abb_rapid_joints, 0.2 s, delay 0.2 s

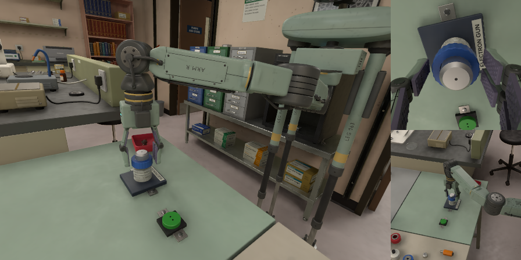R joints -10 101 90 59 80 96 62, 838 -223 75, 0 1 -100, -93 37 0, 64. Torso joints 588. Camera 1071 175 333, -69 -63 -36, -69 72 6
MoveAbsJ [-9.9,101.5,90.1,59.2,80.4,96.0,61.7], vmax, fine, tool0;
g_MoveTo 64.1;
Set_torso [587.9];

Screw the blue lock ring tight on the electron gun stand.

MoveAbsJ [-9.7,102.8,92.3,58.6,77.9,95.1,7.0], vmax, fine, tool0;
